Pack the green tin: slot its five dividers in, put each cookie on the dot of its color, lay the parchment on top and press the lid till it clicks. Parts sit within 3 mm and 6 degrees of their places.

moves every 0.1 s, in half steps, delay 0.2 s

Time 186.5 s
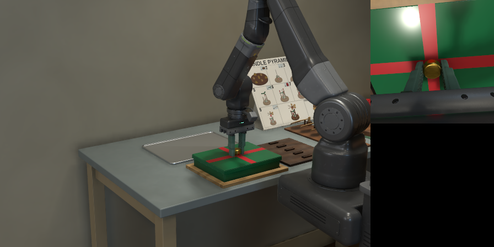C517 R539658687500600500416500446029e554515650

hold
R501496498
R501482498
R501462498500500500540
R504438495500500500540
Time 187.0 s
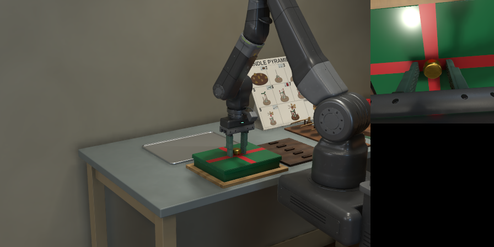C517 R539657687500600500416500446046e554515650

R507422491500500500540
R516416480500500500524
R524418470
R527426466
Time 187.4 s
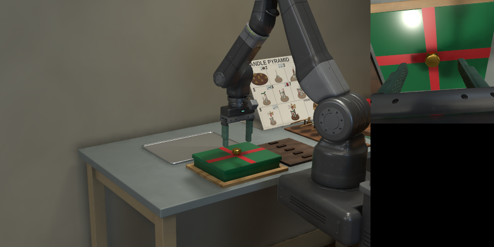C517 R540643686500600500416500446086e565505640

R527438466
R522452472
R515466481
R509484489
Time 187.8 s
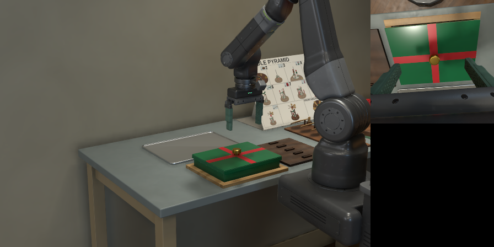C517 R545628679500600500416500446110e578498627

R502494497
hold
R500500500
hold
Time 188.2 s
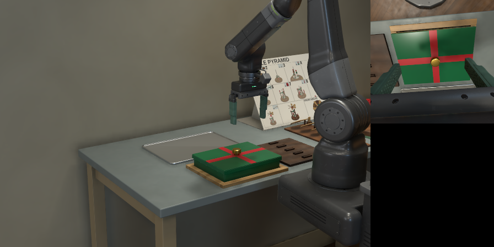C517 R547625677500600500416500446110e580497625

hold
hold
hold
hold
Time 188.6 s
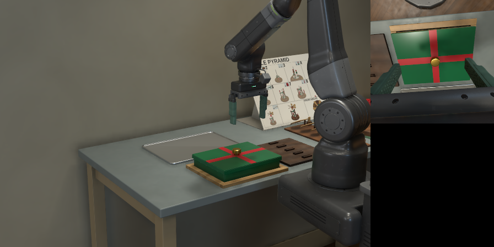C517 R547625677500600500416500446110e580497625

hold
hold
hold
hold
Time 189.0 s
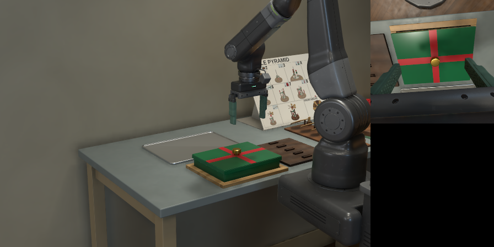C517 R547625677500600500416500446110e580497625

done
